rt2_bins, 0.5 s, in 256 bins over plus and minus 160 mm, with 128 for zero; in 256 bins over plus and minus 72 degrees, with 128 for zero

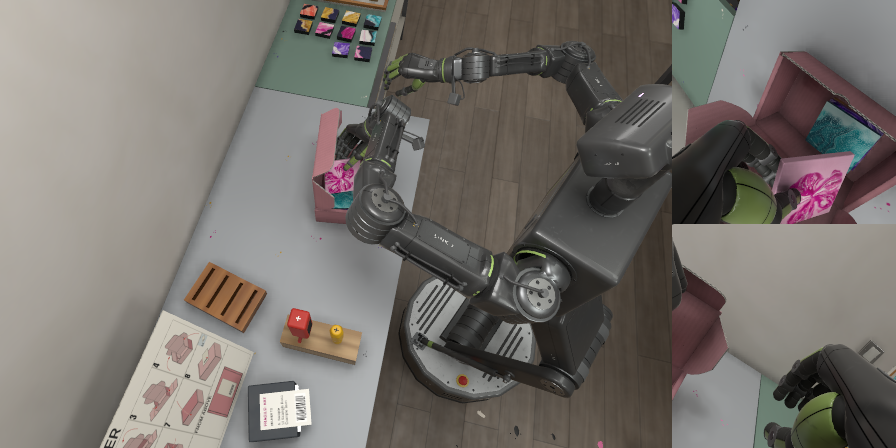R 580 -149 1077, 47 19 -86, 81 31 50, 23, tips 15 28 125, 21 66 125, 4 66 125, -13 66 121, -27 68 109. L 551 96 1026, 17 71 -69, -53 65 54, 2, tips 16 -38 123, 19 -56 126, 4 -53 125, -13 -50 121, -27 -50 109. Base. Camera 166 612 2025, 27 -33 -90, -78 -62 -1

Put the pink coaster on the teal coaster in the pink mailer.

0 128 128 128 128 128 128 194 128 128 128 128 128 128 128 128 128 128 128 128 128 128 128 128 128 89 136 138 122 255 128 128 128 128 130 127 127 127 129 128 127 129 128 128 128 128 128 128
